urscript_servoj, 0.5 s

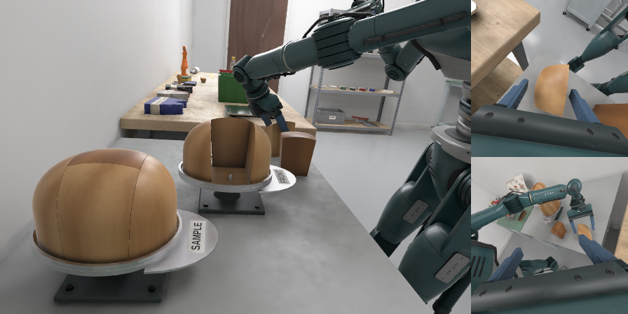R joints -1 56 32 143 -68 82 6, 299 -202 373, 30 77 -56, 77 -54 -34, 110. L joints 69 -7 -90 37 -68 80 -101, 461 -103 87, -44 -39 -81, -67 74 0, 81. Torso joints 467. Base. Camera 366 857 326, 21 -92 -34, -97 -25 7
servoj([-0.0091, 0.9835, 0.5522, 2.4891, -1.1906, 1.4304, 0.0982]) # right
rq_move(0) # right
servoj([1.2106, -0.1202, -1.5635, 0.6422, -1.1869, 1.3939, -1.7559]) # left
rq_move(66) # left
set_torso([0.467])
set_base([0.000, 0.000, 0.0000])

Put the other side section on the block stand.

servoj([1.1810, -0.1420, -1.5737, 0.6251, -1.1983, 1.3647, -1.7620]) # left
set_base([0.000, 0.000, 0.0002])
